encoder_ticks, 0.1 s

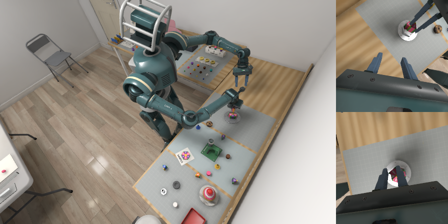R joints 69 3 -82 67 -106 63 -16, 516 114 103, 11 40 -91, 98 -22 2, 23. L joints 59 59 -62 93 -90 70 -35, 515 268 160, 20 -40 -90, -89 -45 0, 52. Torso joints 447. Base. Camera 556 -643 1024, -38 47 -79, 88 46 -15
2832,2087,1110,2815,837,2770,1864,23,2721,2719,1347,3111,1021,2848,1645,52,447,0,0,2048

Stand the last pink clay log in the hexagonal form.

2829,2087,1108,2816,835,2767,1866,18,2721,2719,1347,3111,1021,2848,1645,52,447,0,0,2048
